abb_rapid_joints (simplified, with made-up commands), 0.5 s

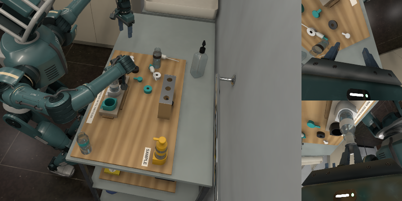R joints 111 23 -102 88 -29 75 102, 379 31 193, -48 49 -73, -72 -70 1, 13. L joints 131 71 -108 113 -69 104 -87, 369 332 204, 1 0 -100, -76 65 -1, 70. Torso joints 262. Base. Camera 681 -761 1004, -9 63 -78, 98 18 3
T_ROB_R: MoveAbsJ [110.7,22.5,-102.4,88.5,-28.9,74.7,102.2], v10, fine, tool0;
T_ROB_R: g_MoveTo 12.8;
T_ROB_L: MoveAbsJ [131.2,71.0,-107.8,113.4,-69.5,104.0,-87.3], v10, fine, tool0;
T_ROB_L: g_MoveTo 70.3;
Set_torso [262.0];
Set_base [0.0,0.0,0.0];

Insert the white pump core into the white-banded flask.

T_ROB_R: MoveAbsJ [108.8,22.7,-103.5,89.5,-30.4,72.6,101.2], v50, fine, tool0;
T_ROB_R: g_MoveTo 0.0;
Set_base [0.1,-0.1,0.0];
